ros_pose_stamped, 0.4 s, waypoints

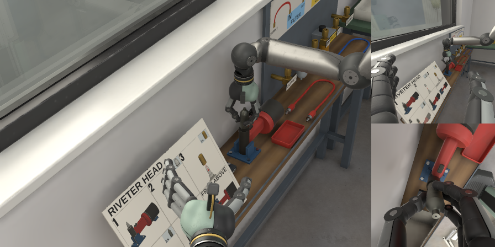R 601 -254 155, 1 0 -100, -96 -28 -1, 22, tips 0 -18 144, 23 7 144, 0 22 147, -23 8 143. L 465 335 483, 41 -91 -7, -90 -39 -21, 126, tips 0 76 145, 23 -74 147, 0 -74 147, -23 -74 147. Base. Camera 191 906 1127, 37 -69 -62, -91 -42 -8
right_pose: {position: {x: 0.6012, y: -0.2543, z: 0.1549}, orientation: {x: -0.800, y: 0.600, z: -0.004, w: 0.003}}
right_gripper: {position: 0.0222}
right_thumb: {thumb_x: 0.0000, thumb_y: -0.0180, thumb_z: 0.1444}
right_index: {index_x: 0.0230, index_y: 0.0074, index_z: 0.1438}
right_middle: {middle_x: 0.0000, middle_y: 0.0219, middle_z: 0.1472}
right_ring: {ring_x: -0.0230, ring_y: 0.0076, ring_z: 0.1429}
left_pose: {position: {x: 0.4653, y: 0.3348, z: 0.4835}, orientation: {x: 0.568, y: -0.460, z: 0.609, w: 0.307}}
left_gripper: {position: 0.1261}
left_thumb: {thumb_x: 0.0000, thumb_y: 0.0757, thumb_z: 0.1449}
left_index: {index_x: 0.0230, index_y: -0.0741, index_z: 0.1465}
left_middle: {middle_x: 0.0000, middle_y: -0.0741, middle_z: 0.1465}
left_ring: {ring_x: -0.0230, ring_y: -0.0741, ring_z: 0.1465}
base: {forward: 0.0000, left: 0.0000, turn_left: 0.000}

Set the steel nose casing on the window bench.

right_pose: {position: {x: 0.5992, y: -0.2562, z: 0.1615}, orientation: {x: -0.866, y: 0.499, z: -0.002, w: 0.003}}
right_gripper: {position: 0.0073}
right_thumb: {thumb_x: 0.0000, thumb_y: -0.0011, thumb_z: 0.1371}
right_index: {index_x: 0.0230, index_y: 0.0073, index_z: 0.1439}
right_middle: {middle_x: 0.0000, middle_y: 0.0031, middle_z: 0.1411}
right_ring: {ring_x: -0.0230, ring_y: 0.0073, ring_z: 0.1427}
left_pose: {position: {x: 0.4647, y: 0.3343, z: 0.4839}, orientation: {x: 0.568, y: -0.460, z: 0.609, w: 0.306}}
base: {forward: 0.0002, left: -0.0002, turn_left: 0.000}
